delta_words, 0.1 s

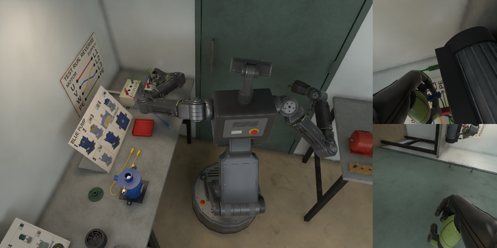R 651 1255 1236, 27 48 84, -95 0 31, 8, tips 17 31 106, 18 64 108, 7 43 74, -10 41 66, -22 39 59. L -279 1243 1299, -90 37 -22, 30 18 -93, 2, tips 17 -35 106, 18 -58 107, 7 -45 63, -10 -43 55, -22 -42 50. Base. Camera 2220, -2 80 61, 100 3 0

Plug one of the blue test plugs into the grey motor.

R left 1 tipaway 0 open 1t500500500i500500500m500500500r500500499l500500500 L left 2 up 1 tipnear 1 close 2t504480488i504517488m500500500r500500500l500500500 B500500500
